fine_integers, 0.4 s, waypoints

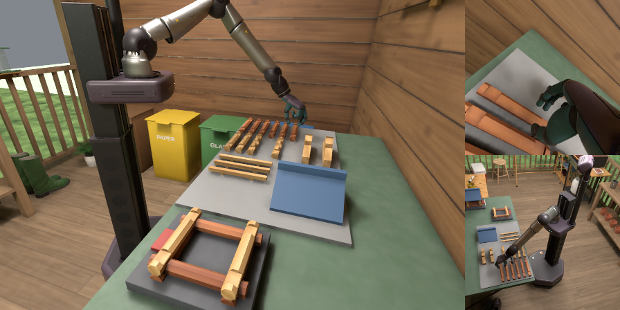R 685 58 79, 0 -1 -100, 92 -40 0, 32, tips 15 23 124, 24 70 126, 6 70 125, -10 40 66, -21 39 59. Base. Camera 305 -966 438, 9 89 -45, 100 -9 2
68542,5767,7936,26235,17219,-81,3157,1550,2344,12417,2386,6996,12556,639,7007,12504,-1003,4037,6585,-2128,3863,5936,0,0,0

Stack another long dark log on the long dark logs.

70290,8183,7192,26216,17208,-32,3125,1565,2415,12413,2383,7002,12554,635,6969,12500,-1021,4012,6575,-2097,3865,5936,-3,17,1
